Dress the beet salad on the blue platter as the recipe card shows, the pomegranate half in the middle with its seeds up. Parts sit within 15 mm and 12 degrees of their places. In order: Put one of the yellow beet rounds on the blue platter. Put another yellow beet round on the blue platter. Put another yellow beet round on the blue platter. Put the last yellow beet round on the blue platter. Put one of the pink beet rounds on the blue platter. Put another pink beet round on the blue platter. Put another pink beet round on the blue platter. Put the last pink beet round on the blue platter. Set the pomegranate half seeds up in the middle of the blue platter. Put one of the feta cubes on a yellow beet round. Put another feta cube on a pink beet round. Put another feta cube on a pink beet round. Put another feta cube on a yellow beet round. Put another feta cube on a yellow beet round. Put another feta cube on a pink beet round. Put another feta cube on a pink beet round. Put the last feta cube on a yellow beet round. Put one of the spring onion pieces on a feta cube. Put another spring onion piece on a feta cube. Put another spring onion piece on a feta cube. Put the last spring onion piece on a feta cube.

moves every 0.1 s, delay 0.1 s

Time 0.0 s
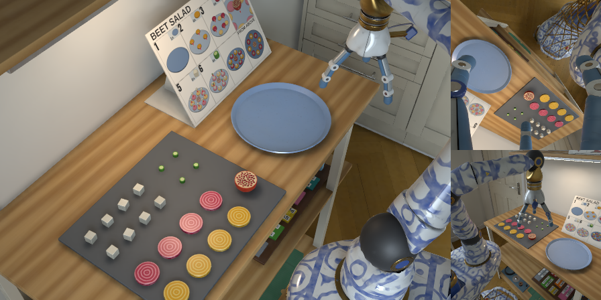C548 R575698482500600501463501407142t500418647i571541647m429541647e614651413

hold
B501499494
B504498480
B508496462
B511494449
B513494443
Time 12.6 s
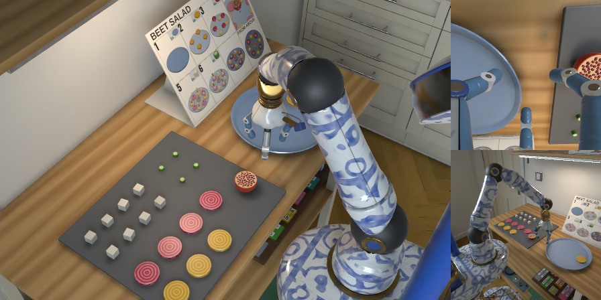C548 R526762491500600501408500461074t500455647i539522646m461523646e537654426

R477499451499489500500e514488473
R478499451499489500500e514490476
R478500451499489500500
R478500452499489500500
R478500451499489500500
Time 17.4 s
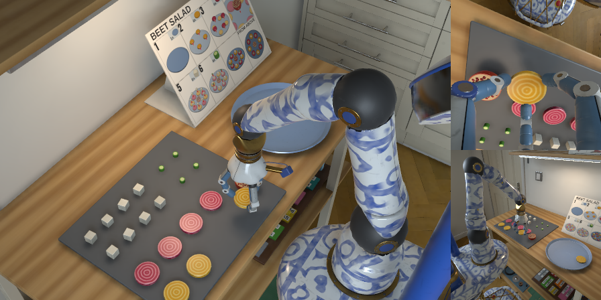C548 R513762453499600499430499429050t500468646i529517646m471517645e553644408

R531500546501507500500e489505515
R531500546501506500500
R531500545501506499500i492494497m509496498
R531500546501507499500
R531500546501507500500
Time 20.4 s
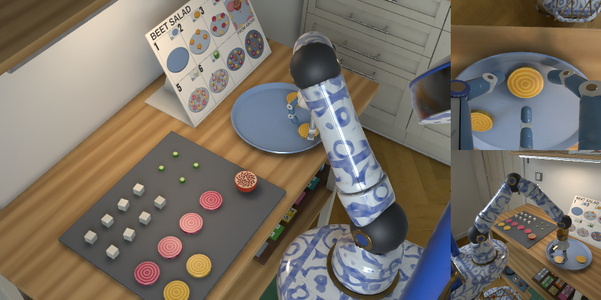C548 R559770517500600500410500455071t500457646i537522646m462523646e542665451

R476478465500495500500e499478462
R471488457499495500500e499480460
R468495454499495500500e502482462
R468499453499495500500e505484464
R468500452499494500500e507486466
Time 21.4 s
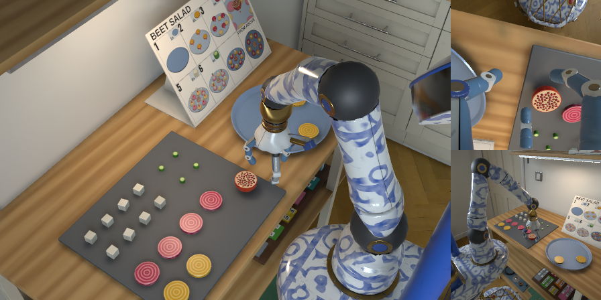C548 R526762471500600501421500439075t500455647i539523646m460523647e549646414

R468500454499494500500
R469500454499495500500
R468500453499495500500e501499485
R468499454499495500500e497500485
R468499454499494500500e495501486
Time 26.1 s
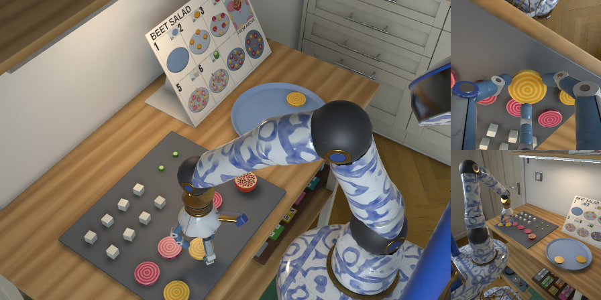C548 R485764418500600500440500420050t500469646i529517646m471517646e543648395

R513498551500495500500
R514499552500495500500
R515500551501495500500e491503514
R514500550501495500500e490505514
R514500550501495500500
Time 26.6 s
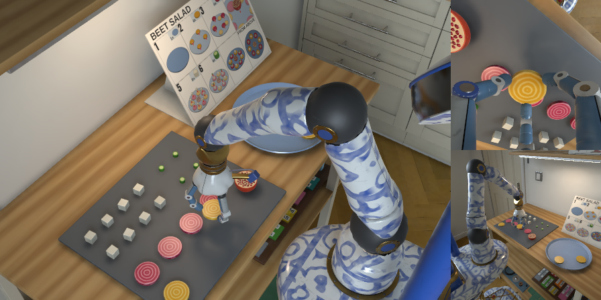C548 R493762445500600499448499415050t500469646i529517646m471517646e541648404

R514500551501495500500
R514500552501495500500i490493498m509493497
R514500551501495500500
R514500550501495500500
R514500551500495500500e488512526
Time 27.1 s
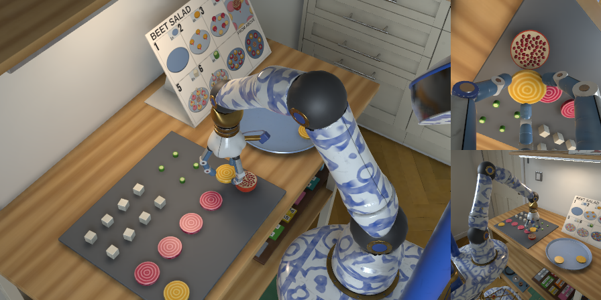C548 R501762473500600500456500410050t500469646i529517647m471517646e536652416

R513500552500495500500
R513500551501495500500
R515499551501495500500
R514499550501495501500
R514500551501495501500e497519533
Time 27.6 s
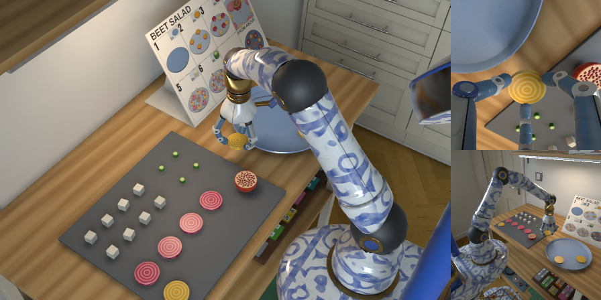C548 R509762500501600499465499406050t500469647i529517647m470516646e532660433

R514500551501495500500e498522534
R514500551501495500500e502524535
R514501551501495501500e505527536
R513506551501495501500
R512511547501495500500i491494497m510495497
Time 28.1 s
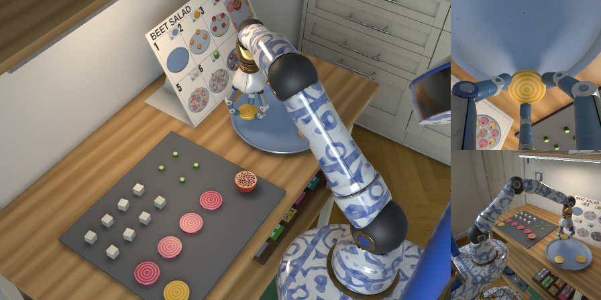C548 R517762528500600499475499403050t500469647i529517647m470516646e532673453

R510517536501496500500
R507521524501497501500
R503520513501498501500
R500516505
R499511501501499500500
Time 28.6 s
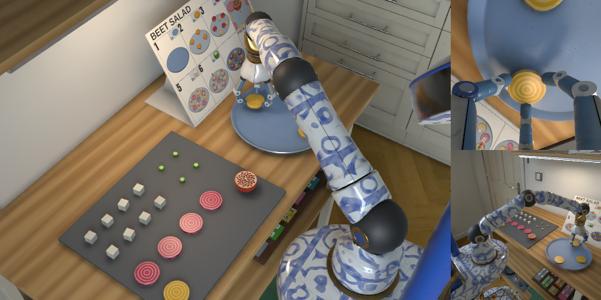C548 R522771545500600499482499402050t500469647i529517647m471517646e536688468

R500508499
R500504500
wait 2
Rt500504499i495497499m505497499
R499500500t500499500i499500500m500499500
Ri501500500m499500500
Rt500499500i501501500m498501500
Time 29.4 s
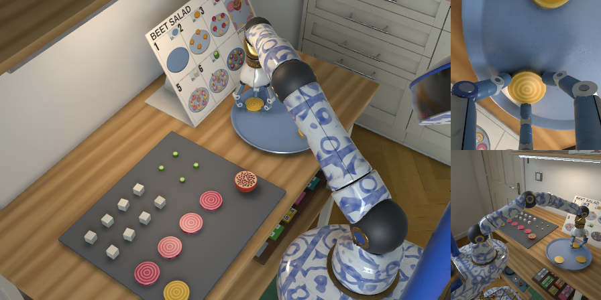C548 R522775545500600500483500402052t500467647i530517647m470517647e536690468

Rt500498500i502501500
R500499500t500497500i503502500m498502500
R500493499t500490500i508505500m492505500
R500484497t500488500i509505500m491505500
R497475488500501500500t500491500i506504500m493504500
R492471477500502500500t500496500
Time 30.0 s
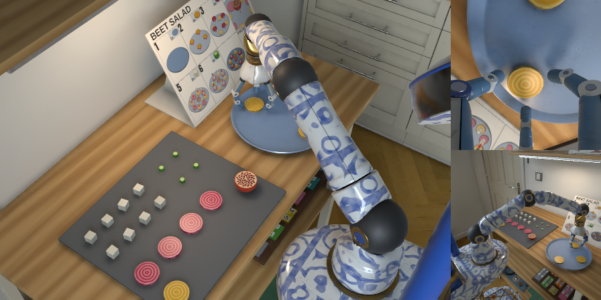C548 R522770544500600500482500402071t500456647i538522647m462522647e536688467

R488477463500503500500e490467467
R485487454500503500500e488467461
R484494449
R484498448499502499500
R484499447499503499500
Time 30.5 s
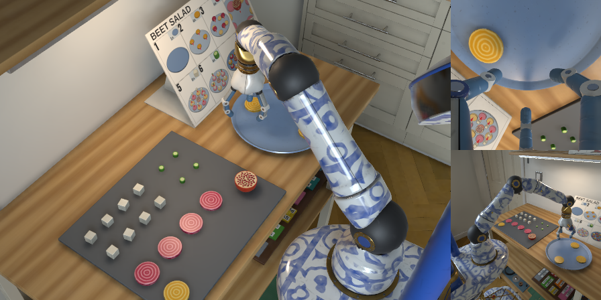C548 R514762522500600501478501402075t500454647i539523647m460523647e532670450

R483500447499503499500
R483500447499503500500e499482465
R483500448499503500500e500484466
R484500448e503485468
R484500448499502499500
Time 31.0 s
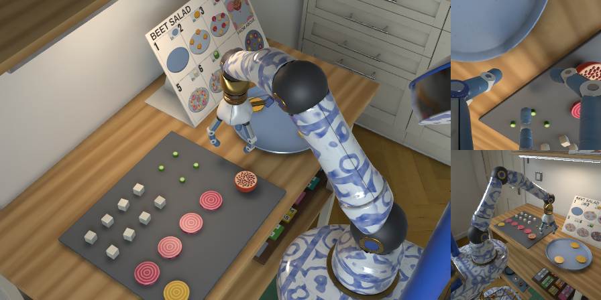C548 R505762494499600501472501404075t500454647i539523647m460523647e532659430

R483500448499503499500
R483500449499503500500
R484499448499502500500
R484499449499502500500
R484500449499503499500e505495476
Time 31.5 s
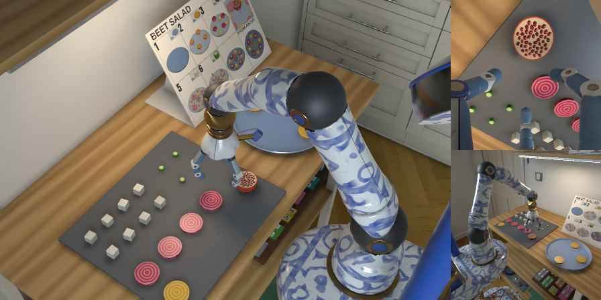C548 R495762465500600501468501405075t500454647i539523647m460523647e536652415

R484500449499503499500e504496476
R483500449499502500500
R484500449499502500500
R484500449500503500500
R483500448500503500500
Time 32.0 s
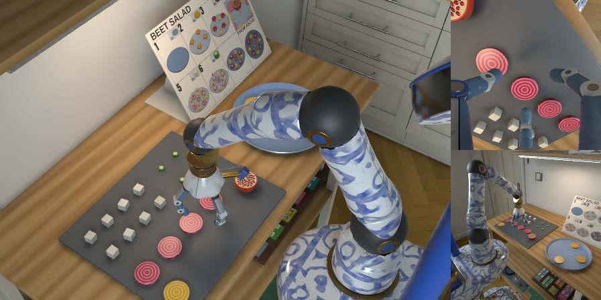C548 R486762438500600501463501407075t500454647i539523647m460523647e539649403

R483500449499502500500
R484500449499502500500e498503480
R484500449499503500500
R484501450
R485504455499502500500
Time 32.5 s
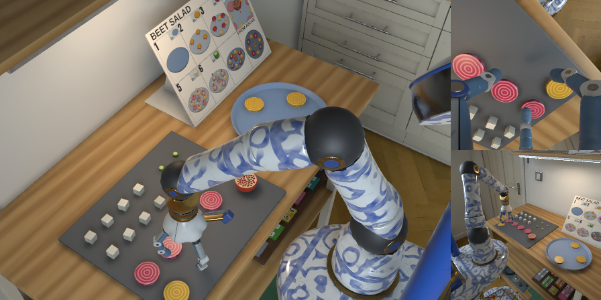C548 R477762409500600501458501409075t500454647i539523647m460523647e539650392

R487506461500502501500
R491510473500502501500
R495511484
R498507494
hold
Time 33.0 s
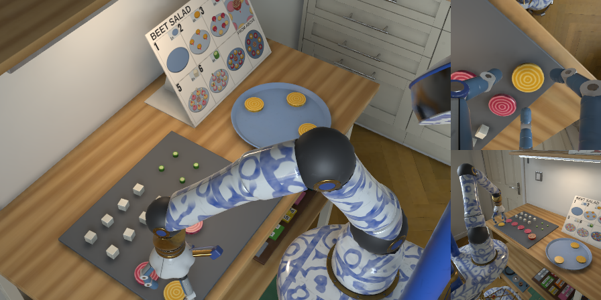C548 R471766394500600501456501410075t500454647i539523647m460523647e535654385

hold
R500500500
R500502500t500503500i497498500m502499500
R499511499t500509500i493496500m507496500
R499520498t500512500i489494500m510494500e488509493
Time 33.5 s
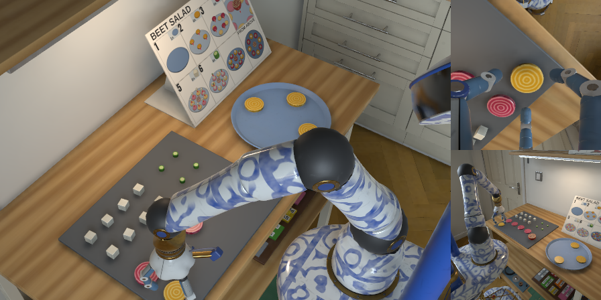C548 R471767394500600500456500410073t500456647i538522647m461523647e535654385

R499521499t500512500i489494500m510494500e488509493
R500516500t500506500i490494500m510494500
R501509500t500501500i498499500m504497500
Rt500504499i496497499m503498499
Rt500507498i492495498m508496498
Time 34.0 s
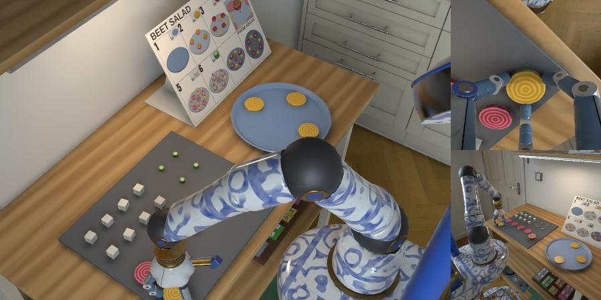C548 R471774393499600500456500410052t500466647i529517647m470517647e530657383

Rt500510497i489494496m511494496
Rm510494497
Ri490494497
Rt500508498
R500504500
R500498500
R501490501
R503480506
R505475510
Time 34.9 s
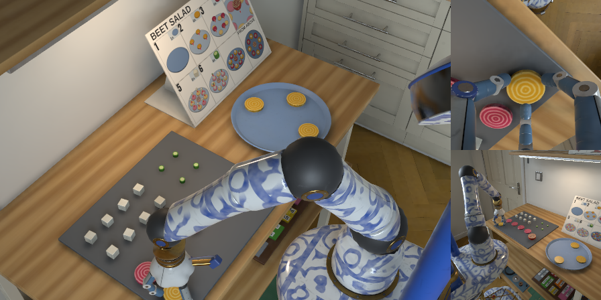C548 R471773393500600500456500410050t500468646i528517646m471517646e532656383

R503484507
R501494502
hold
hold
R505494512
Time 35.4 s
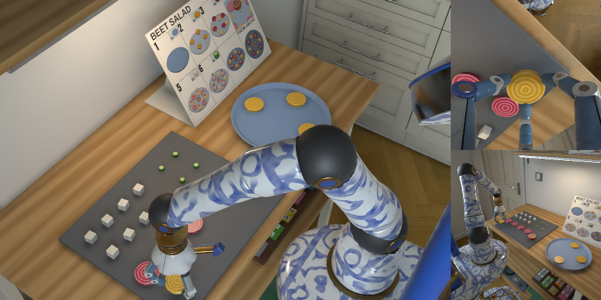C548 R472766396500600500456500410050t500468646i528517646m471517646e536653385

R511489524500501499500
R517490536
R520495544500502500500
R522498548e509494517
R523499549500501500500e507496515
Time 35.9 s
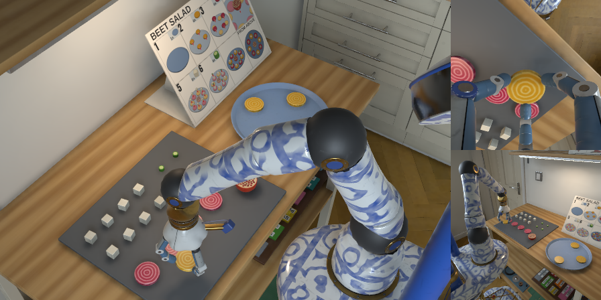C548 R479762410500600500454500411050t500468646i528517646m471517646e541649393

R522500548500502499500
R522500549
R523500549501502500500
R523500548501502500500
R522500548
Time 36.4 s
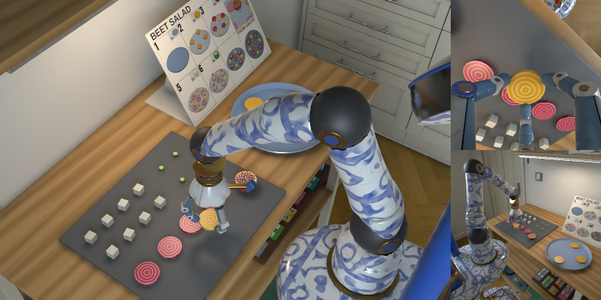C548 R492762437500600500452499412050t500468646i528517646m471517646e544648402

R522500549500502500500
R522500549e492504515
R522499549501502500500
R522500548
R522500549501502500500
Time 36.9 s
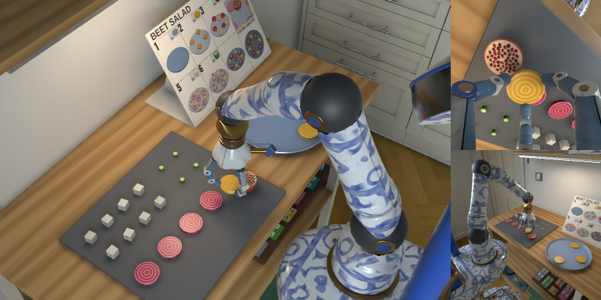C548 R504762463500600499449499414050t500468646i528517646m471517646e541649411

R522500549
R522500549501502499500
R522500548e490512526
R522500549501501500500e491514528
R522504548501502501500e493516532
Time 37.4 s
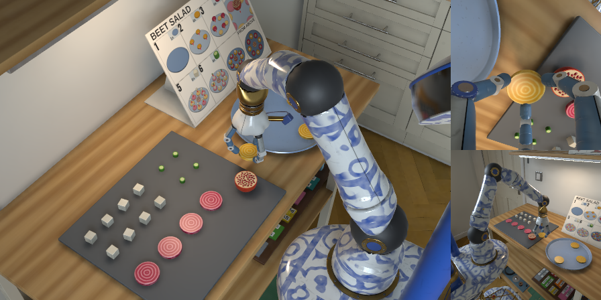C548 R517762490501600499446500416050t500468646i528517646m471517646e536654426

R521509546
R516516536501501500500
R511522524501501500500
R506521512501501500500
R502517505501501500500m510496498
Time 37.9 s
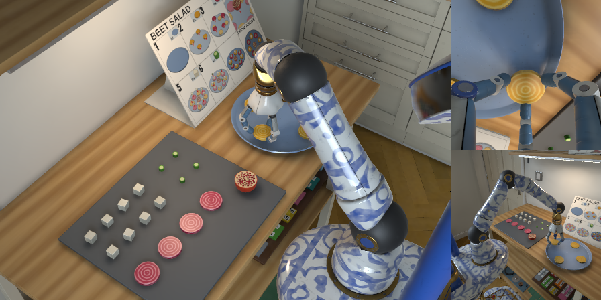C548 R527769511500600499445500417050t500468646i528517646m471517646e533664442

R500512501
R500508499
hold
hold
R500501500
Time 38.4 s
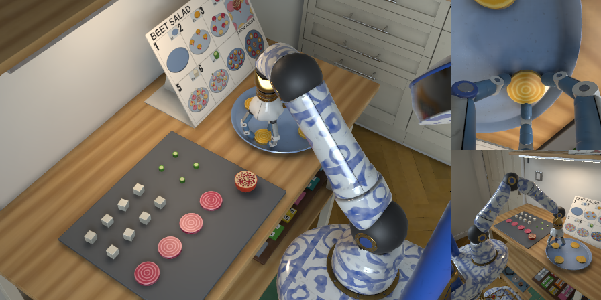C548 R527775512500600500444500417050t500468646i529517646m471517646e532666445

hold
Rt500506498i492495498m507496498
Rt500502500i497498500m502498500
Rt500499500i501500500m499500500
R500500500t500499500i501501500m499501500
Rt500498500i502501500m498501500
Rt500498500i502501500m498501500
R500499500t500493500i505503500m495503500
R500492499t500489500i510506500m489506500
R498484497t500491500i508505500m491505500
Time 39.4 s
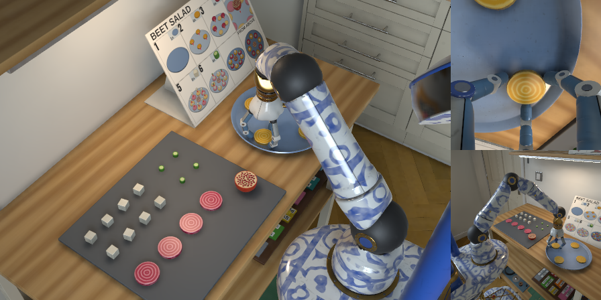C548 R527774513500600500444500417060t500462647i533519646m467520646e532666445

R493475489500499500500i505503500m495502500
R486471479m499500500e502483474
R479478466500499500500e500483468
R472488458499498500500
R470495455
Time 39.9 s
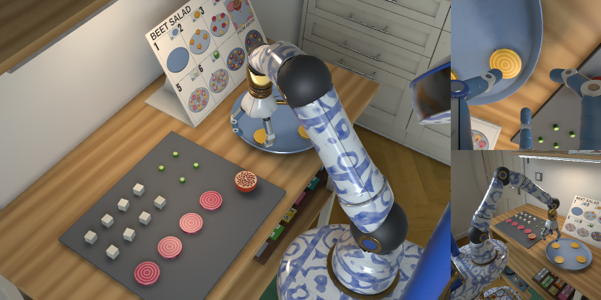C548 R520763501500600501445500416075t500455647i539523646m460523646e534659434

R470498454499499500500
R471500454500498500500
R470500454e499494473
R470500454499498499500
R471501456
